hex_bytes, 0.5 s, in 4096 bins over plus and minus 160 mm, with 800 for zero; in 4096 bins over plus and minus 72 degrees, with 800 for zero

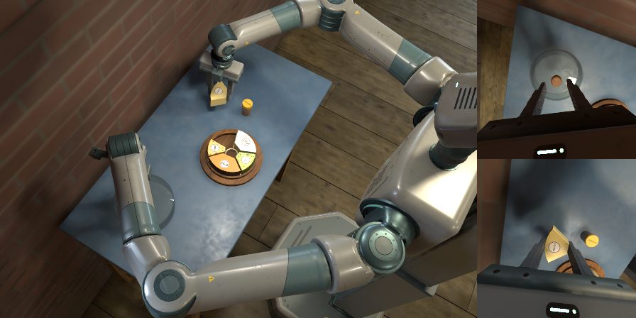R 21 1173 828, 0 100 0, 93 1 -37, 56. L -198 1121 445, 0 100 0, 8 0 100, 54. Camera 1255, 6 89 44, 100 -7 0

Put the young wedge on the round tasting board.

3B4B4C786803802B8B96580080180080080080094D
